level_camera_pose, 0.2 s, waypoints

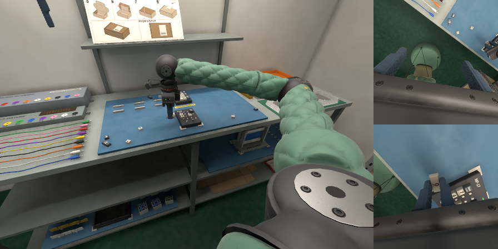R -72 388 590, 0 100 0, -2 0 100, 17. L -350 26 375, 0 100 0, 77 0 64, 110. Base. Camera 462, 0 60 80, 100 0 0
R482597398500600500498500600017 L412506344500600500577500564110 B500500500

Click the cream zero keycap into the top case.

R494598397500600500479500598012
